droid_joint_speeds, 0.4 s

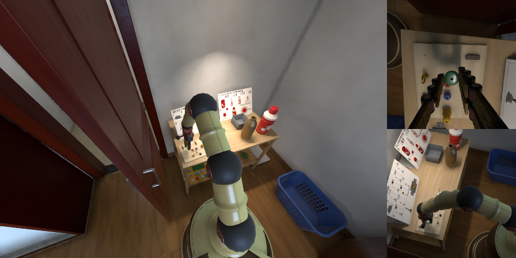R joints 7 42 15 91 0 31 80, 648 -79 84, 1 0 -100, 100 4 1, 29. Torso joints 250. Camera 52 158 1001, 61 -29 -74, -43 -90 0

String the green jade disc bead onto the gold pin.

[0.29, -0.18, -0.05, 0.05, -0.01, 0.19, 0.01, 1.00, 0.000]
